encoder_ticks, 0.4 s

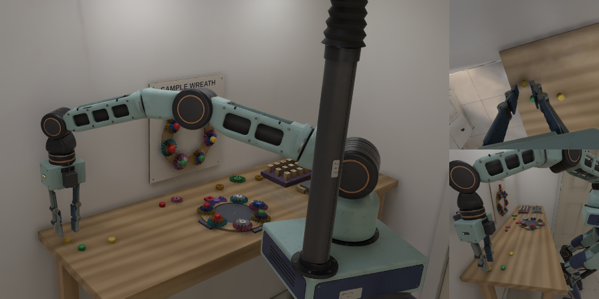R joints -52 72 11 37 -10 72 37, 427 569 830, -1 0 -100, 36 -93 0, 31. Torso joints 329. Base. Camera -780 593 1490, 88 -33 -35, -33 -94 5
1461,2862,2171,2471,1931,2870,2469,31,329,0,0,2048

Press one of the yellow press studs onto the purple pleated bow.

1461,2876,2169,2472,1931,2853,2470,31,329,0,0,2048
